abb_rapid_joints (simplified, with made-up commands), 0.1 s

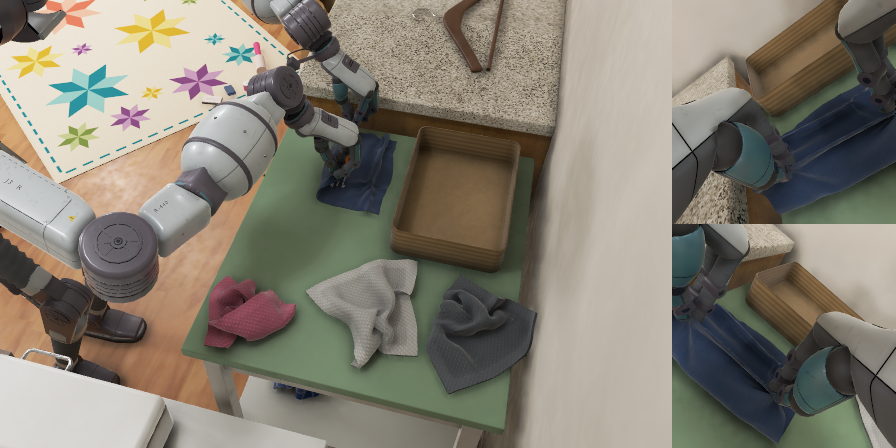R joints 103 18 -82 98 -140 80 -111, 761 145 71, 0 1 -100, 98 19 1, 0, tips 20 52 153, 33 60 154, 6 61 153. L joints 98 63 -76 109 52 -62 50, 763 308 72, 0 -1 -100, -100 4 0, 0, tips 17 -52 153, 29 -64 155, 6 -64 155. Torso joints 401. Camera 1004 -855 1079, -16 63 -76, 97 23 -1
T_ROB_R: MoveAbsJ [102.7,17.7,-82.0,97.6,-140.5,79.9,-111.2], v10, fine, tool0;
T_ROB_R: g_MoveTo 0.0;
T_ROB_R: Set_thumb [19.8,52.4,152.7];
T_ROB_R: Set_index [32.9,60.3,154.3];
T_ROB_R: Set_middle [6.4,60.9,153.5];
T_ROB_L: MoveAbsJ [97.8,63.0,-75.5,109.0,51.9,-61.9,49.9], v10, fine, tool0;
T_ROB_L: g_MoveTo 0.0;
T_ROB_L: Set_thumb [17.4,-52.3,153.3];
T_ROB_L: Set_index [28.9,-63.7,155.2];
T_ROB_L: Set_middle [5.7,-64.4,155.0];
Set_torso [400.6];

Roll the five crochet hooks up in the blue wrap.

T_ROB_R: MoveAbsJ [102.6,17.5,-82.1,96.7,-140.5,79.2,-111.5], v40, fine, tool0;
T_ROB_R: g_MoveTo 0.1;
T_ROB_R: Set_thumb [24.0,76.7,142.1];
T_ROB_R: Set_index [28.5,43.8,147.2];
T_ROB_R: Set_middle [6.8,54.6,150.5];
T_ROB_L: MoveAbsJ [97.8,62.4,-75.5,108.0,51.9,-61.6,49.4], v40, fine, tool0;
T_ROB_L: Set_thumb [23.9,-79.8,141.8];
T_ROB_L: Set_index [28.7,-42.9,146.1];
T_ROB_L: Set_middle [6.6,-54.7,150.0];
